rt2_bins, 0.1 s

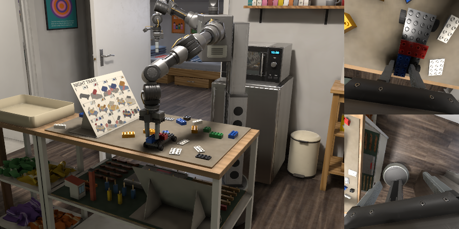R 404 -215 352, 0 0 -100, 0 -100 0, 110. L 415 732 67, 0 0 -100, -87 49 0, 40. Base. Camera 365 2262 637, -3 -96 -29, -100 3 0

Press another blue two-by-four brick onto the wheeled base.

0 128 128 128 128 128 128 0 125 127 135 128 128 128 163 128 128 128
